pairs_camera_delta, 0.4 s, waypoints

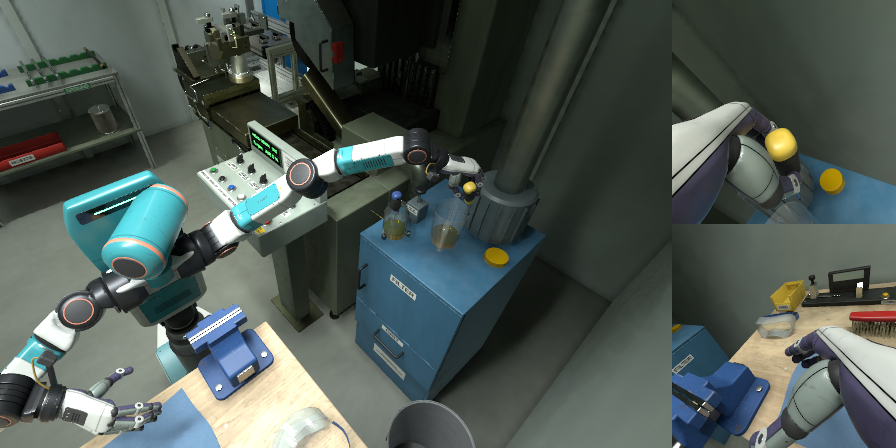R -415 353 771, 48 -2 88, 76 51 -41, 93, tips 15 -10 122, 21 103 119, 4 105 123, -13 105 119, -28 102 98. L 375 -86 1019, 35 71 61, -93 31 18, 25, tips 15 -27 122, 22 -68 123, 4 -68 123, -13 -62 119, -28 -64 108. Camera 944, 0 -72 -70

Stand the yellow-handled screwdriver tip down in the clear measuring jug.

R: position x=+0 y=+0 z=+0 thumb thumb_x=+0 thumb_y=+0 thumb_z=+0 index index_x=+0 index_y=+0 index_z=+0 ring ring_x=+0 ring_y=+0 ring_z=+0 | L: position x=+1 y=-46 z=+23 rotation rx=-15.7 ry=-14.0 rz=-16.3 grip=-15 thumb thumb_x=+1 thumb_y=-19 thumb_z=-6 index index_x=-1 index_y=+11 index_z=-2 middle middle_x=+0 middle_y=+7 middle_z=-2 ring ring_x=+0 ring_y=+0 ring_z=+0
